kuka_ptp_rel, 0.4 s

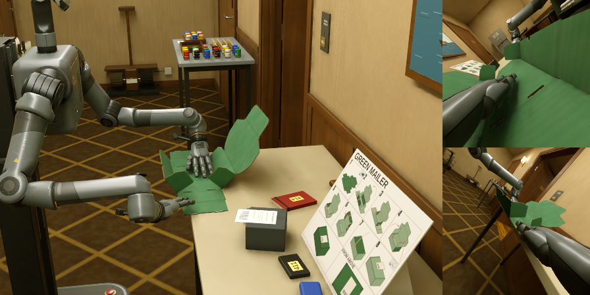R joints -22 34 11 112 89 -66 -70, 401 -311 780, 19 29 -94, 52 78 35, 27, tips 58 103 74, 33 140 100, 6 153 101, -22 144 97. L joints 20 24 -22 86 76 -74 -69, 530 84 766, 2 -24 -97, -3 97 -24, 28, tips 58 -103 74, 33 -143 96, 6 -153 101, -22 -144 97. Torso joints 663. Base. Camera 376 -1782 1605, 12 93 -36, 99 -14 -2

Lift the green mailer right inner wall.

R: PTP_REL {A1 -10.82, A2 -8.46, A3 1.81, A4 1.06, A5 2.92, A6 5.55, A7 -9.62}
L: PTP_REL {A1 0.07, A2 -0.04, A3 -0.02, A4 -0.12, A5 -0.01, A6 0.00, A7 -0.01}
L: GRIP(13.1)
L: SET_middle({middle_x 0.0, middle_y 1.1, middle_z -0.7})
